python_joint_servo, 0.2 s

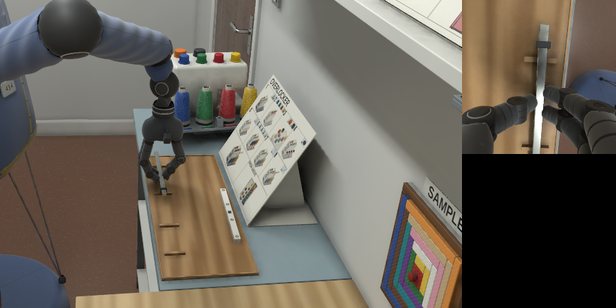R joints 126 36 -122 127 -66 17 -17, 609 -168 42, -1 0 -100, -98 -22 1, 5, tips 0 -14 176, 15 14 178, -15 14 178. Torso joints 469. Base. Camera 786 -1751 905, 1 90 -45, 100 3 8
arm.servo_j([2.195, 0.636, -2.129, 2.212, -1.156, 0.302, -0.293])
arm.gripper.move(0.005)
arm.move_thumb(0.000, -0.014, 0.176)
arm.move_index(0.015, 0.014, 0.178)
arm.move_middle(-0.015, 0.014, 0.178)
torso.move(0.469)
base.move(0.000, 0.000, 0.000)

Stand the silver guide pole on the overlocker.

arm.servo_j([2.220, 0.628, -2.122, 2.206, -1.164, 0.328, -0.187])
arm.gripper.move(0.000)
arm.move_thumb(0.000, 0.014, 0.161)
arm.move_index(0.015, -0.010, 0.167)
arm.move_middle(-0.015, -0.008, 0.167)
torso.move(0.470)
